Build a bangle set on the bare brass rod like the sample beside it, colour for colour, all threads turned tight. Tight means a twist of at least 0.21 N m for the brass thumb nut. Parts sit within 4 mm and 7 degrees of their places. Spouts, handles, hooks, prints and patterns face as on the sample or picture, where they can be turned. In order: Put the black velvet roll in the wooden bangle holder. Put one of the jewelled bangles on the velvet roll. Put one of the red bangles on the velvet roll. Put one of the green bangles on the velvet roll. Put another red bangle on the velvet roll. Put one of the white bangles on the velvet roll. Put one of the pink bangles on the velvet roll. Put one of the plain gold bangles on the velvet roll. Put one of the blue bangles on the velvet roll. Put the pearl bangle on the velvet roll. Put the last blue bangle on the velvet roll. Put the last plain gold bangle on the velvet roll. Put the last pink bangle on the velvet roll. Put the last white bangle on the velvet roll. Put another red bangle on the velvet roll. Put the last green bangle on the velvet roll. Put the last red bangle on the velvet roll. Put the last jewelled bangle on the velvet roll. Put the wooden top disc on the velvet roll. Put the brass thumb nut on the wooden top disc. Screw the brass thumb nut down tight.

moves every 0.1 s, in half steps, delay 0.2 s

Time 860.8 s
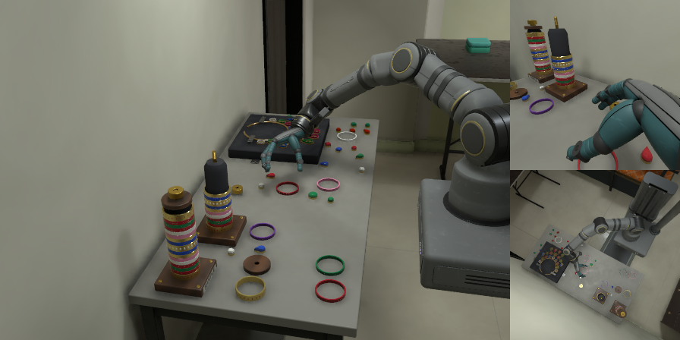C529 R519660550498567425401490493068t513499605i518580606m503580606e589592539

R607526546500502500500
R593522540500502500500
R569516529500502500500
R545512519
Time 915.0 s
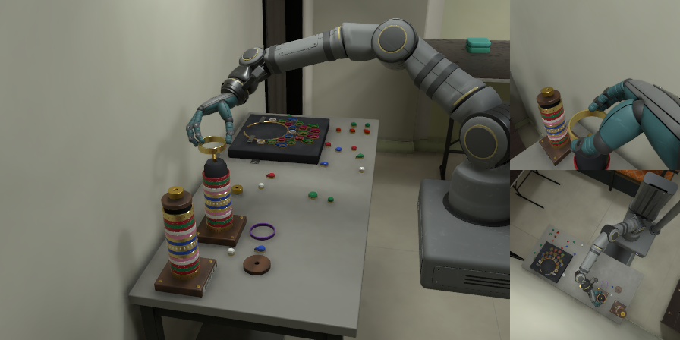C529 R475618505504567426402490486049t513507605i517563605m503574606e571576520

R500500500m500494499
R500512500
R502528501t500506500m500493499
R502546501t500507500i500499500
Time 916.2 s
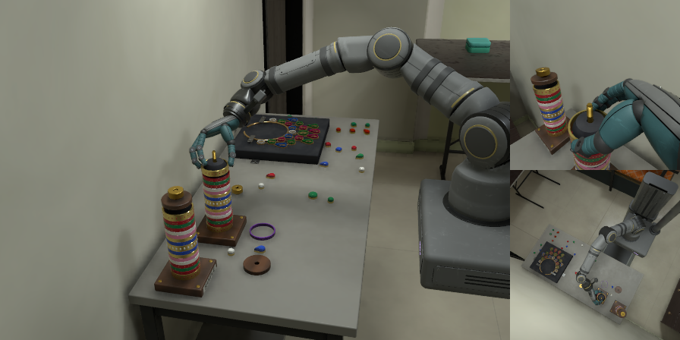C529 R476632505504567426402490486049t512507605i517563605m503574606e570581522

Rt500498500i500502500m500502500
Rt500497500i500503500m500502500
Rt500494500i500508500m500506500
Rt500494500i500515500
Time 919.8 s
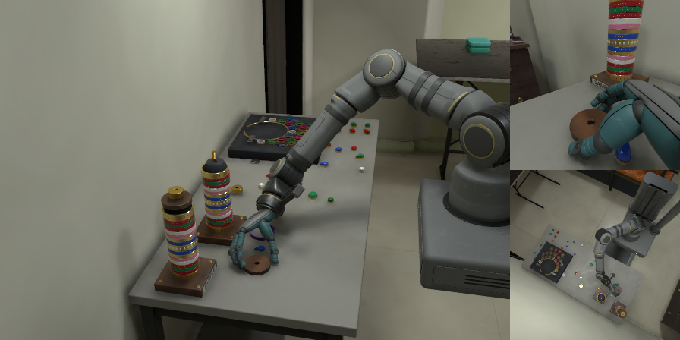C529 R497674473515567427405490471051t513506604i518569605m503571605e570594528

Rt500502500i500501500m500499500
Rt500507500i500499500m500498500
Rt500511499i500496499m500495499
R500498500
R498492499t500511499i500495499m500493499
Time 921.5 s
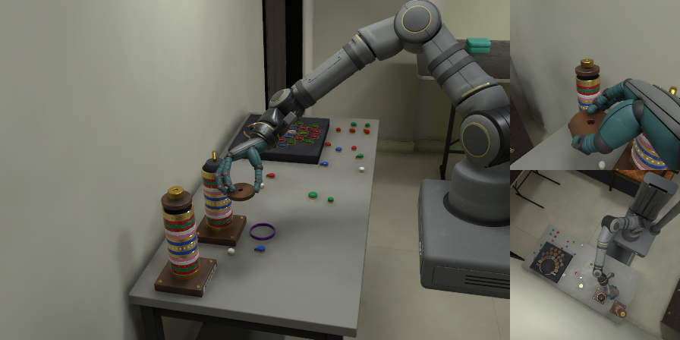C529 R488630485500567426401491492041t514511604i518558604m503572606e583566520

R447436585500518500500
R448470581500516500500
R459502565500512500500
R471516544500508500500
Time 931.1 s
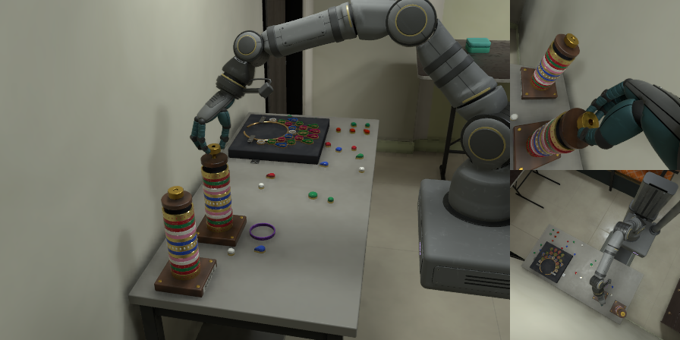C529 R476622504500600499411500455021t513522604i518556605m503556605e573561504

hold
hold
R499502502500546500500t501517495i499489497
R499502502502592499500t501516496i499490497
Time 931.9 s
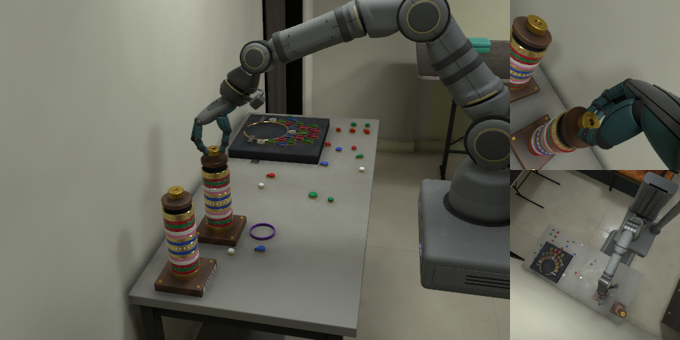C529 R475623504501600500401501513021t512522604i518556605m503557605e575554490

R499500504502632501500m501494498
R499500504504636499500
R501500504504638501500
R501500504502638501500t501511497i500492498m500495499
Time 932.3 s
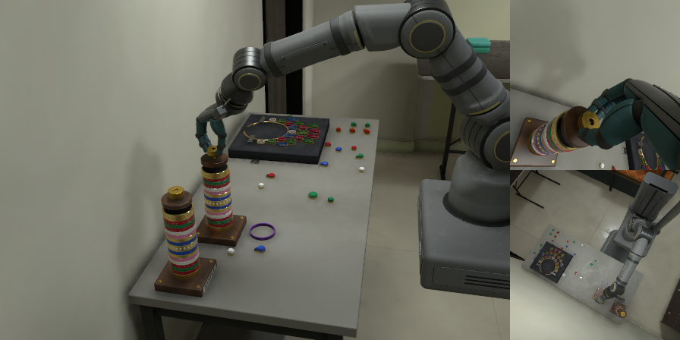C529 R475623504500600499439501579022t512522604i518556605m504557605e568558473

R501500502502614501500t500505499i500497500m500498500
R502502501502574499500t500501500i500501500m500501500
R502500501501510498500t500499500i500502500
R502500501500448500500t500499500i500502500m500502500
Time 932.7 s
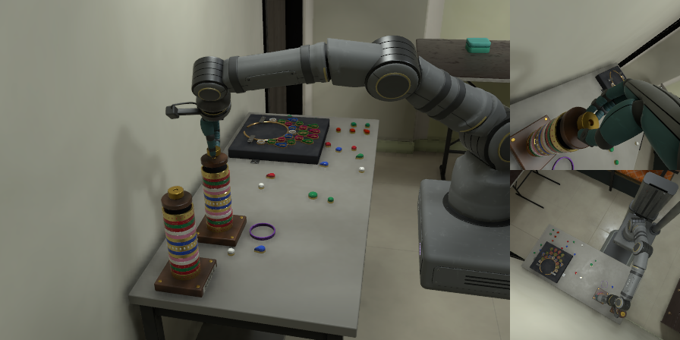C529 R475623505500600500505500600023t512521604i518557605m504557605e555575470

R504498501500400500500t500498500i500502500m500502500
R504500501500378500500t500497500i500504500m500504500
R504500501500368500500t500494500i500505500m500505500
R502500499498368499500i500505500m500505500
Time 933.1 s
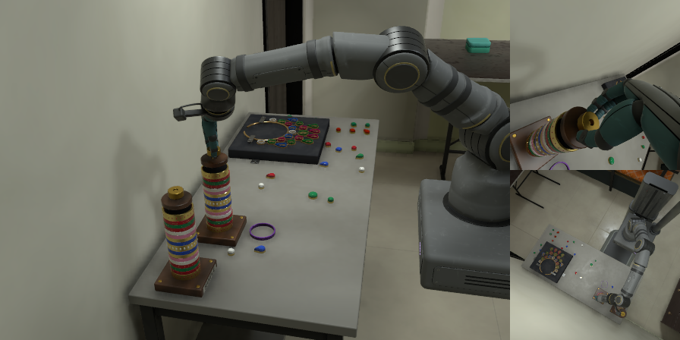C529 R475624505500600500462500593028t512518605i518559605m504560605e564563470

R502500499499368502500t501497500
R502498501499370502500
R501496504499372502500
R501494504499372502500
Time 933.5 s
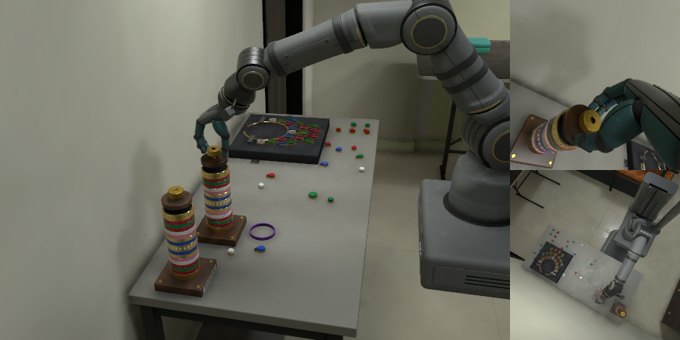C529 R476624504501600500408501538037t513514605i518564605m504564605e574554482

R499494504498370501500
R498494501497366503500
R499494504495370503500t500506500i500495500m500495500
R499496504496376501500i500490500m500490500
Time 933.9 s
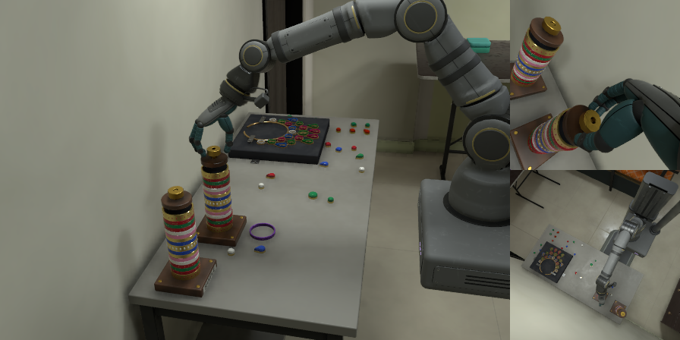C529 R476624504501600501407502462037t513514605i518564605m504565605e573559501

R501498504498390501500t500506500i500495500m500495500
R501502502498426499500t500505500i500495500m500495500
R501502502498464499500t500501500i500499500m499500500
Rt500505499i499495499m500498500
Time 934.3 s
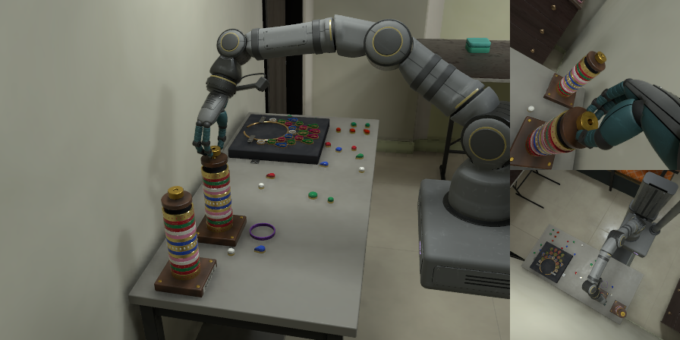C529 R476623505500600500451500413025t513520605i518558605m504558605e561577509

R502500501500498500500t500510498i499492498m500497499
Rt501513496i499490497m500496498
Rt501512497
R501498502500506500500t501513497i500489498m500495499
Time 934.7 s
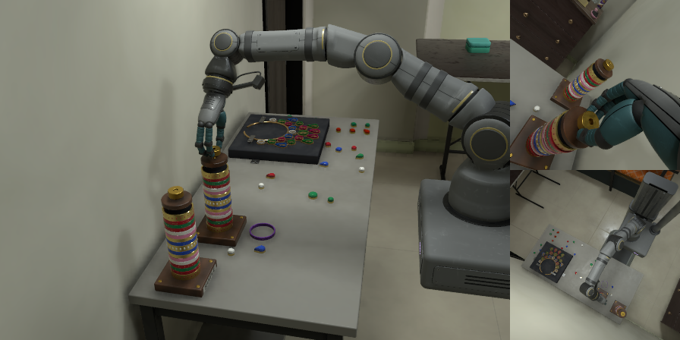C529 R476624505500600500455500411022t513521604i517557605m503557605e560579508

R500498500500538500500
R500498500500572500500
R502498501500604500500
R502500501500620500500
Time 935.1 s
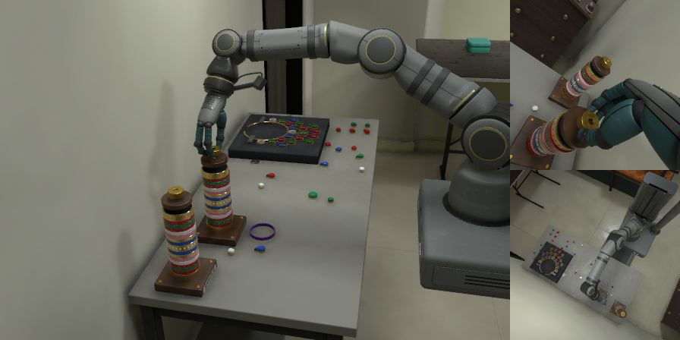C529 R476624505500600500440500420022t512521604i518556606m503555605e565572509

R502502501500628500500
R502502501500630500500
R502502501500630500500
R500502500500628500500
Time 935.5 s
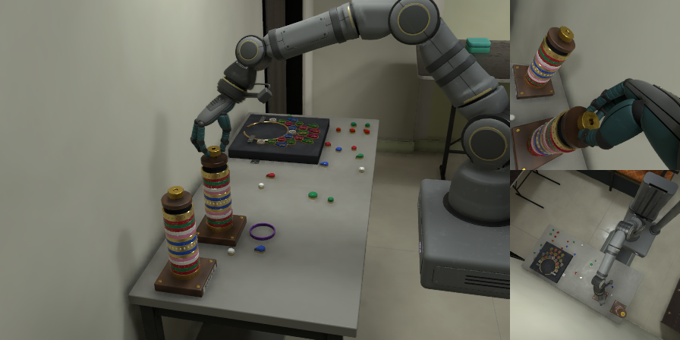C529 R476624504501600500402501482022t511522604i518556606m503556605e575556498

R500500500500626500500t504512497i499490497
R499500502502628501500
R499500502502630499500
R498500501504632499500
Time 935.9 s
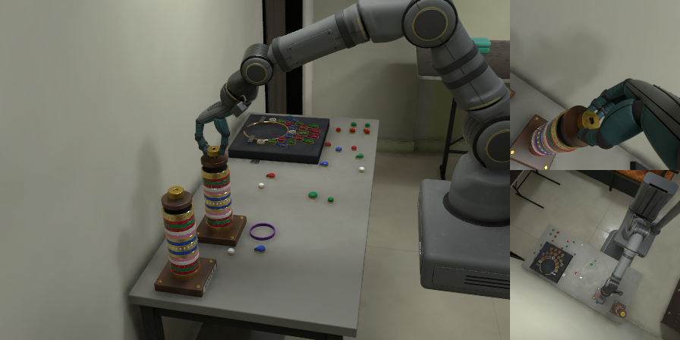C529 R476624505500600498417501555022t513522604i518557606m503556605e573554479

R498498501504630499500
R498498501504628499500
R500498500502612499500t501508498i499494498m500498499
R500500500501582498500t501502500i500499500m500499500
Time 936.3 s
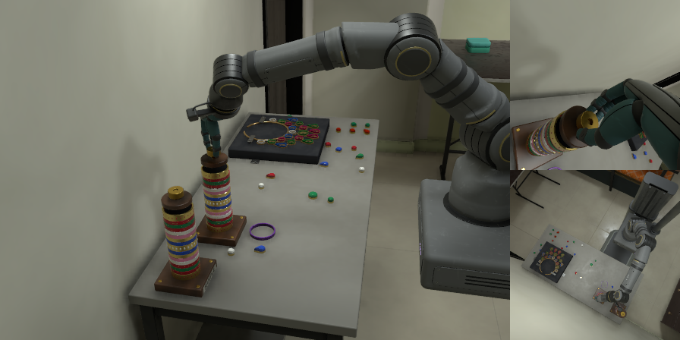C529 R475624505500600499480501598022t513521605i518556606m503555605e561567469

R500500500500536500500t501500500i500502500m500501500
R500498500500478500500t501499500i500502500m500502500
R501498498500432500500t501499500i500503500m500503500
R502498499501400498500t501499500i500503500m500503500
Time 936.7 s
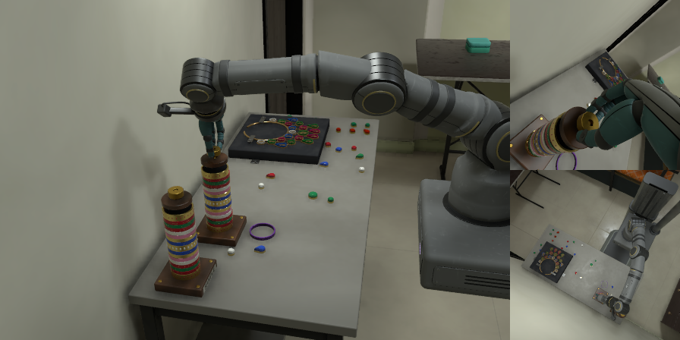C529 R475624505499600500510500599025t512518605i518557606m503556605e554577471

R504500499501382498500t501494500i500508500m500508500
R502502499500372500500t500495500i500506500
R502502499499366502500t500497500
R502502501499366502500m501502500
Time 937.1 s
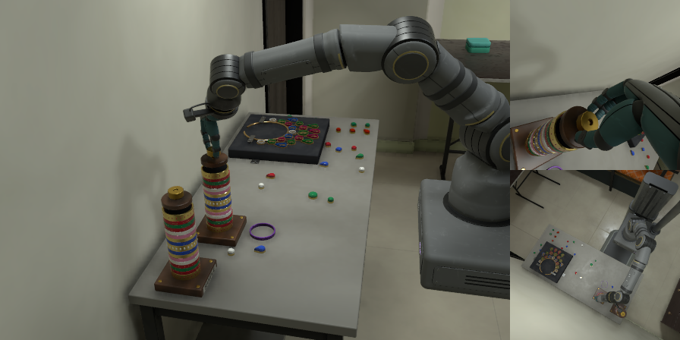C529 R475624505501600500447501585036t513515605i518564606m503563605e567560471

R502500501500368500500
R501498504500370500500t499500500
R501498504498370499500
R499496504498366501500
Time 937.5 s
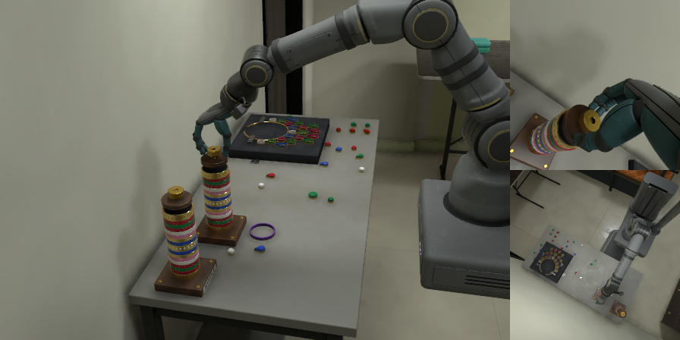C529 R476624504502600501402501521038t513514605i518565606m504565605e575554487

R499496504495364503500
R499496504495368503500t500506500i500494500m500495500
R499496504494376500500
R499500504496392499500t500506500i500494500m500495500
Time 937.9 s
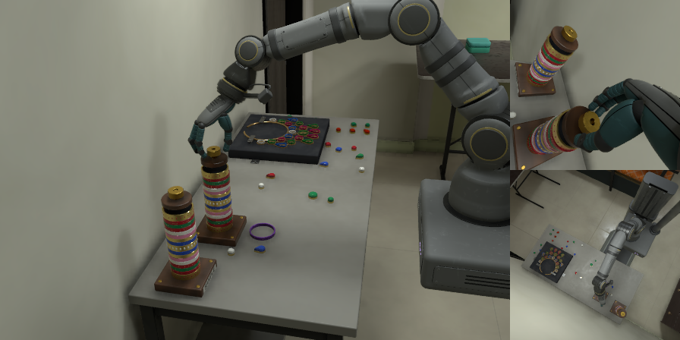C529 R476624504500600502417501444037t513514605i518564606m504564605e571563505

R501502504496428499500t500506500i500494500m500495500
R503504503498466499500t500505500m500495500
Rt500504499i500497499m500499500
Rt500508498i499494498m500499499
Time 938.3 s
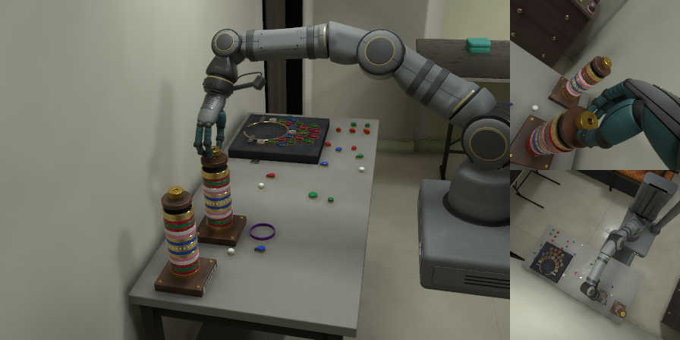C529 R476624505500600500455500411024t513521605i518558606m504558606e560579508

Rt501513496i499491497m500497498
hold
Rt502513496i499489497m500495498
R498498501500524500500
R498498499500560500500m500495499
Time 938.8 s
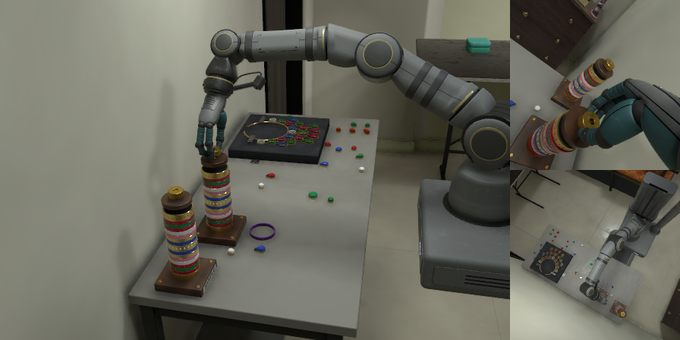C529 R476624505500600500455500411022t513523604i518557605m504558605e560579508

R500498500500596500500t501513497
R502498501500618500500
R502500501500626500500
R499500502502630501500
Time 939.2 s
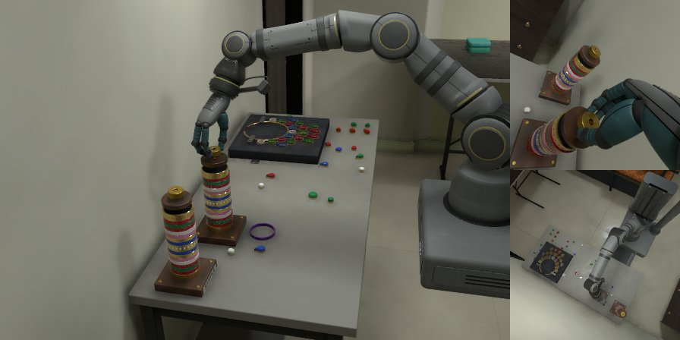C529 R476624504501600500419500441022t513522604i518556605m503557605e570564506

R499502502502630501500
R499500502502628501500
R499500502500626500500
R499500502500628500500
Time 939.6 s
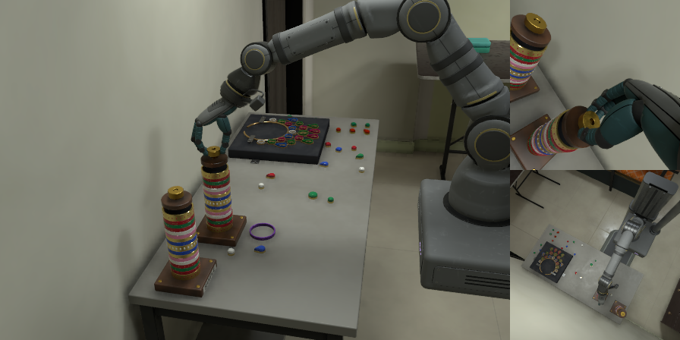C529 R475624504501600500401501515021t512523604i518557605m503557605e575554489

R499500504502630501500
R499498504504632499500
R501498504504630499500
R501498504504628499500
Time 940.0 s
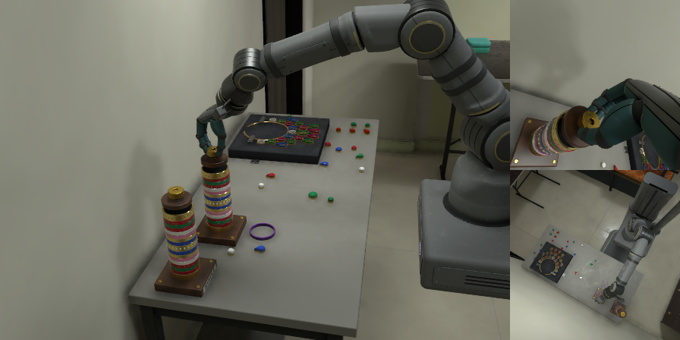C529 R475624505500600498440501580022t513522605i518557605m503557605e568558472

R501498502502618499500t500510497i500493498m500497499
R502500501502590499500t500504499i500498500m500499500
R502500501500552500500t501500500i500501500m500501500
R502498501500494500500t501499500i500502500m500502500
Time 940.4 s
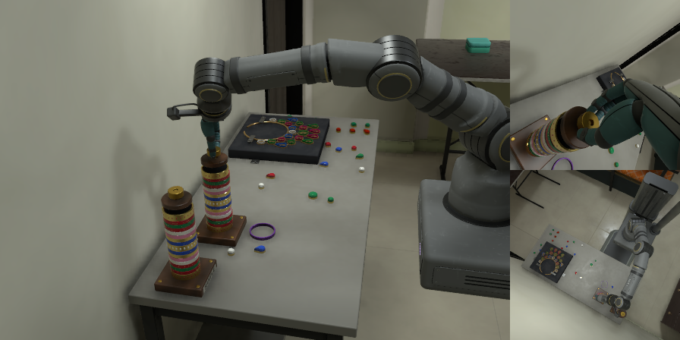C529 R475624505500600500507500600022t512521605i518556605m503557605e554576470

R502498501500444500500t501498500i500502500m500502500
R502498501500408500500t500498500i500503500m500503500
R504500499500386500500t500494500i500506500m500506500
R504500501500374500500t499494500
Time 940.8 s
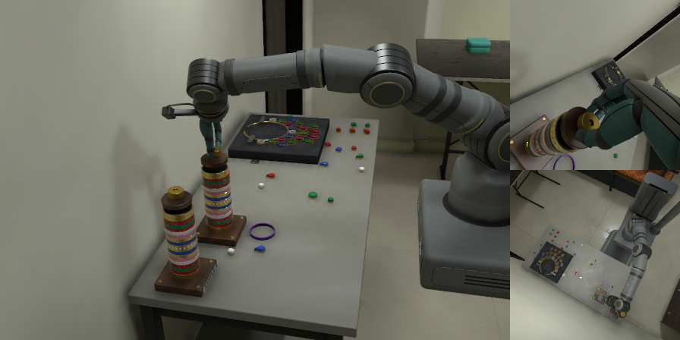C529 R475624505500600500487500599027t514519605i518559605m503559605e559570468

R502500499498366499500i500504500
R502500499498366499500t500498500
R502500501500368500500m500501500
R501498502499370502500t500501500
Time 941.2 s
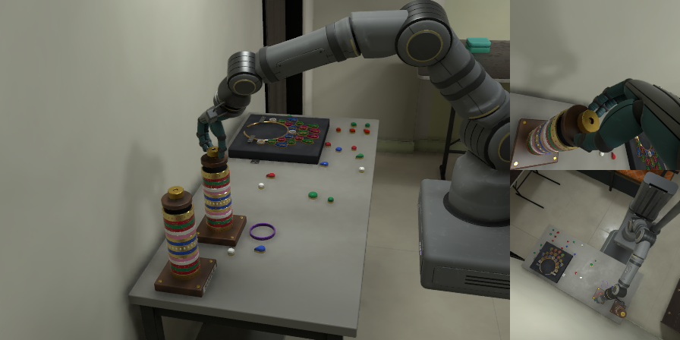C529 R476624504501600499421501561038t513513605i518564605m503564605e571556476

R499498504499370502500
R498496506498368501500
R499494504496364501500
R499494504495366503500t500504500i500496500m500496500
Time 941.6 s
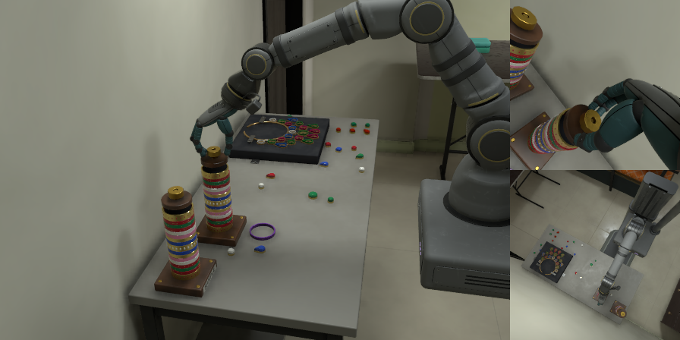C529 R476625504502600502401502487038t513514605i518564605m503565605e575556495

R499496504493372502500t500506500i500495500m500490500
R498498506496384501500i500495500m500495500
R502500507496416499500t500505500i500495500m500495500
R503502505t499500500i500495500m500497500
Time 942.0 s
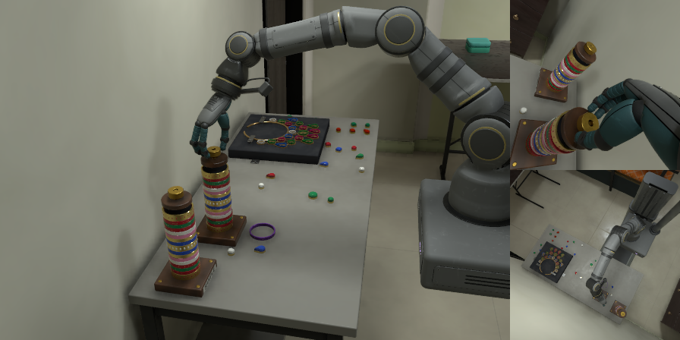C529 R475623504500600501438500421028t513518605i518560605m503558605e565571508

Rt500504499i500497500
R502500501500498500500t500509498i499495499m500497499
Rt501514496i499492497m500496498
Rm500495498
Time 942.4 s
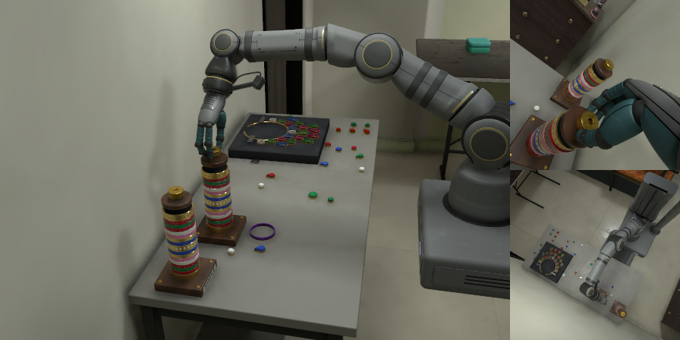C529 R476624505500600500455500411023t513521604i518558606m503556605e560579508

Rt501513497i500490497m501494498
hold
R500498500500514500500
R500498500500550500500
R502498501500586500500
R502500501500612500500
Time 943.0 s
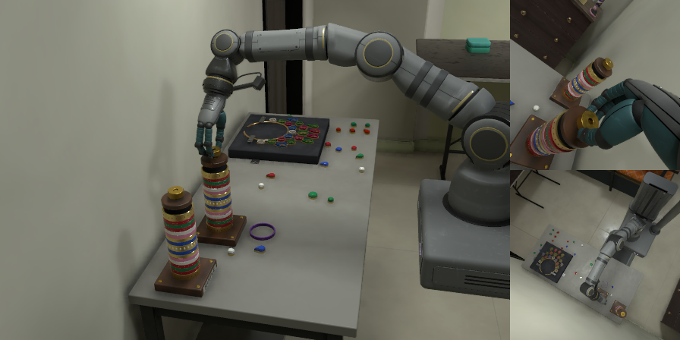C529 R475624505500600500447500415021t513522604i518556605m504555605e562575509

R502500501500624500500
R502502501500630500500
R502502501500632500500
R502502501500630500500
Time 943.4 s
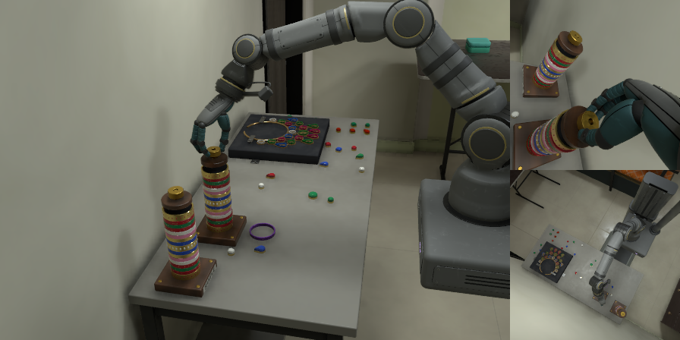C529 R476624505501600500404501470021t511522604i518556605m504556605e574558500

R500500500500626500500
R500500500500626500500t504513497i499491498
R500500500502628501500
R498500501504632501500
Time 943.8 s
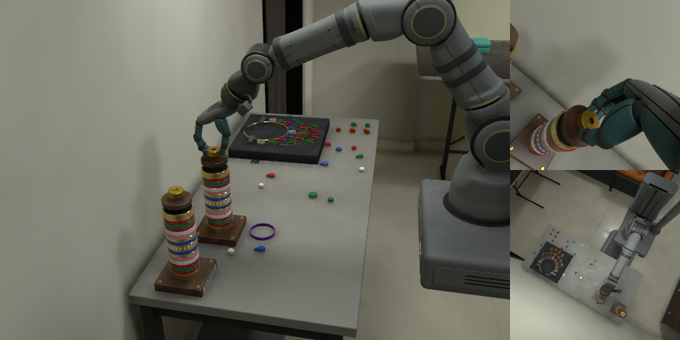C529 R476624505501600498411501545021t512522604i518557605m504556605e573554481

R498500501504632499500
R498498501504630499500
R498498501502624499500t501512497i499492498m500496499
R498500499502600499500t501506499i500497500m500498500
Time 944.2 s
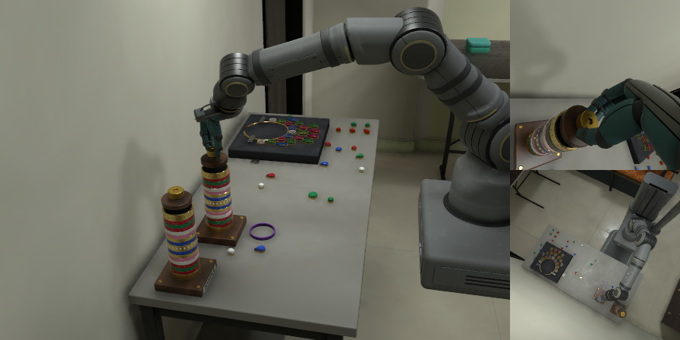C529 R475624505500600499469501595021t513521605i518556605m504555605e563564469

R500500500502566499500t501500500i500501500m500501500
R500500500501512498500t502500500i500502500m500501500
R500500500501458498500t502499500i500503500m500502500
R501500498500418500500t502499500i500503500m500502500
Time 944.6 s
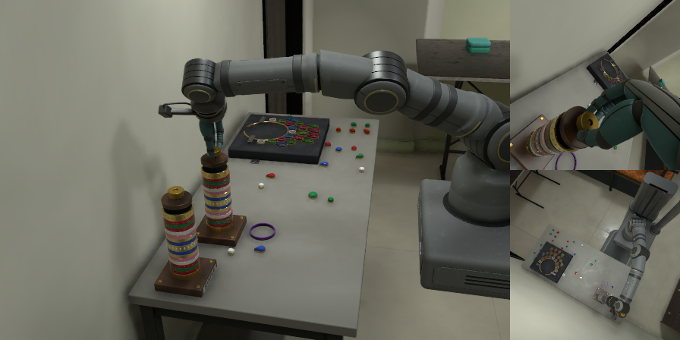C529 R475624505500600500514500599025t512519605i518557605m504556605e553579471

R503500497500392500500t501497500i500504500m500504500
R502500499500376500500t500494500i500506500m500508500
R502500499500368500500t499495500
R504502501500366500500t499497500i500503500m500504500
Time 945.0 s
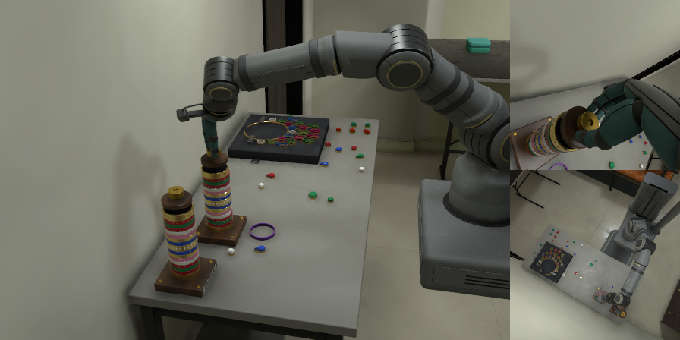C529 R475624505500600500458501591032t513516605i518562605m504560605e565562469

R504502501500368500500
R501500502499370502500
R499498504498370501500
R499496504498368501500
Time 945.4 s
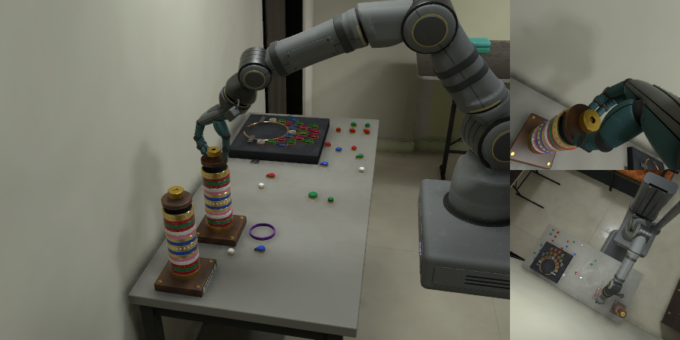C529 R476625504501600501405501532038t513513605i518564605m504565606e574554483

R499496504498366501500
R499496504496364501500t500505500i500498500m500497500
R498496506496370501500t500507500i500495500m500495500
R498498506496378501500t500507500m500495500
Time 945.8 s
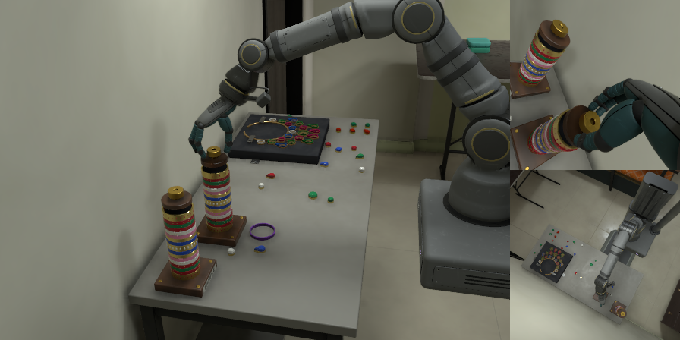C529 R476624504501600502411502454037t513514605i518564605m504564605e572560502

R501500504496406501500t500506500i500495500m500495500
R503502503496444499500t500505500i500495500m500494500
R503502503t500502499i500499500m500499500
Rt500506498i500497499m500499499
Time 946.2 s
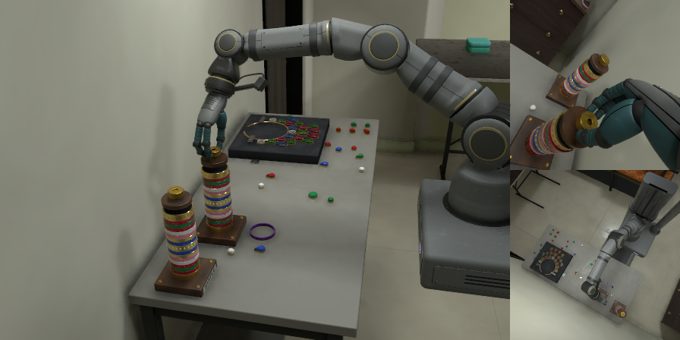C529 R475624505499600500453500412025t513520605i518559606m504558606e561578508

Rt500511496i499494498m500498498
Rt500512497i499493498m500496498
hold
R500498500500506500500i500493498
R498498499500538500500i500492498
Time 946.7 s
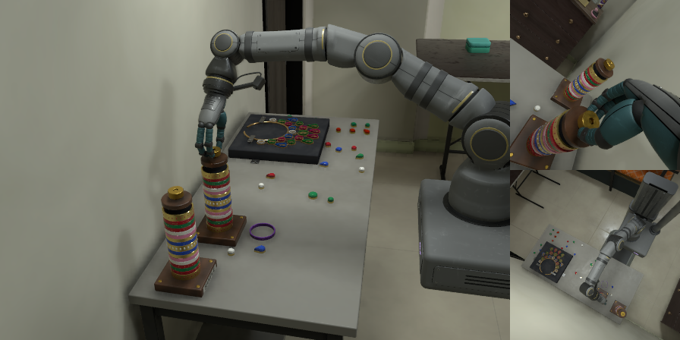C529 R476624505500600500455500411022t513523604i518558605m503558605e560579508

R500498500500576500500t501511497m500496499
R500500500502608501500t501513497
R500500500502622501500
R500502500500628500500
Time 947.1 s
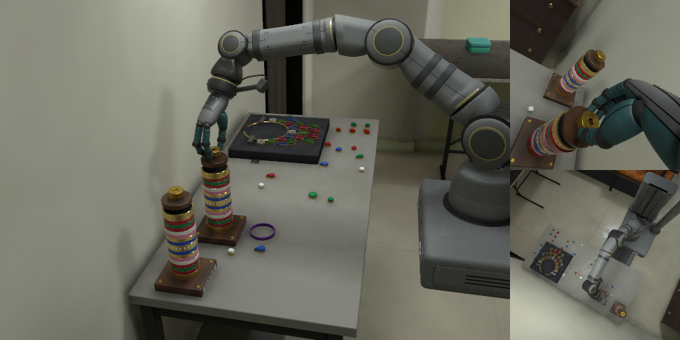C529 R476624505500600500426500432022t513522604i518557605m503557605e568567507

R500502500500630500500
R499502502500630500500
R499502502500628500500
R499500502500626500500
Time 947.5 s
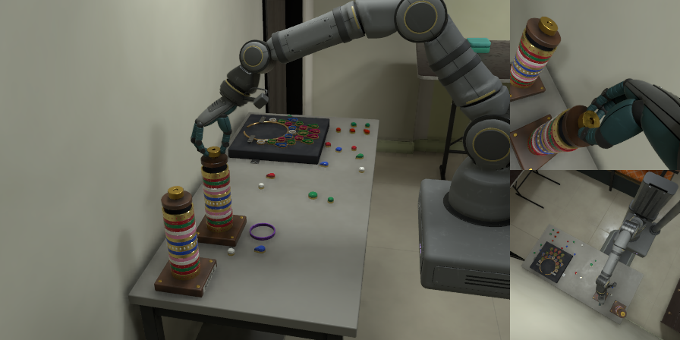C529 R476624504501600500400501504022t512523604i518558605m503558605e575554492

R499500502502628501500
R497500503504630501500
R497500503504632499500
R499500504504630499500
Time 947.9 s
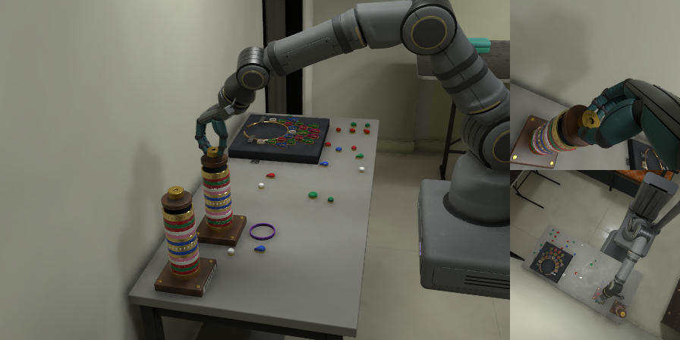C529 R475624504500600498431501572022t513523604i518558605m503558605e570557474

R499500504502626499500
R501500504502608501500t501507498i499496499m500498499
R501500502500578500500t500501500i500499500m500500499
R501500502500530500500t501500500i500501500m500501500
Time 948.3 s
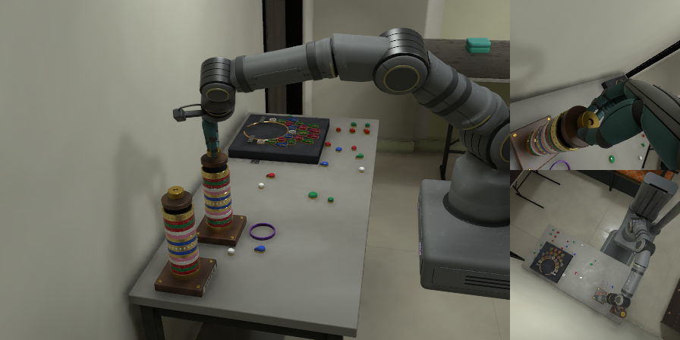C529 R475624505500600500499500600022t513522605i518557605m503557605e556573469

R501500502501474498500t501499500i500502500m500502500
R502500501501430498500t501499500i500503500m500503501
R504500499500398500500t500498500i500504500m500504500
R504500499498380499500t499493499i500506500m500505500
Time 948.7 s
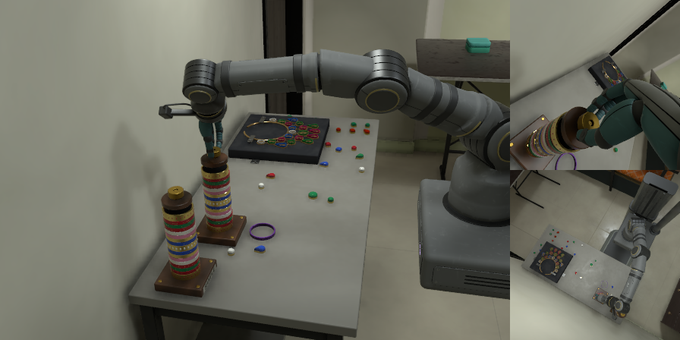C529 R475624505500600500497500600027t513520605i518559605m503559605e556573468

R504500499498368499500t499493499i500504500
R502500501498364499500t499495499
R502500501499366502500t500499500
R502500501499370502500
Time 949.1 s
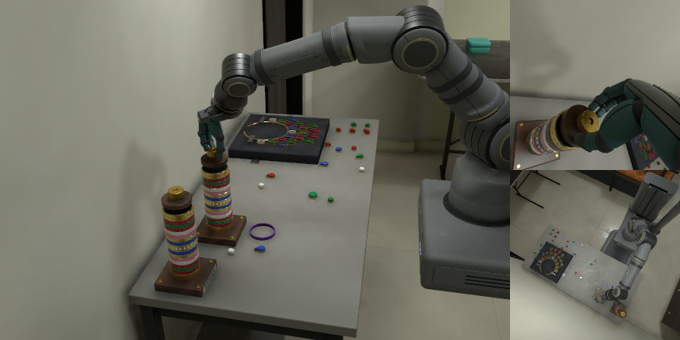C529 R476624505501600499429501571038t513513604i518564605m503564605e570557474

R501498502499370502500
R499496502499368502500
R497492503498366501500
R497492503495364503500t500501500
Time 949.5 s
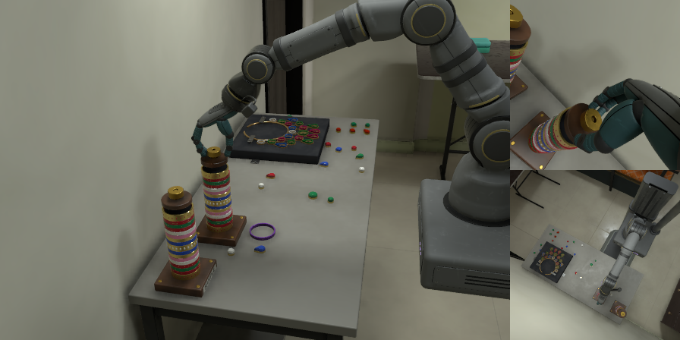C529 R476625504502600501400502500038t513514604i518564605m503564605e575555492

R497494503495368503500t500506500i500495500m500495500
R499496504496376501500t500505500
R501498504496394501500t500505500i499497500m500499500
R503500505498432499500t500502500i500499500m500499500
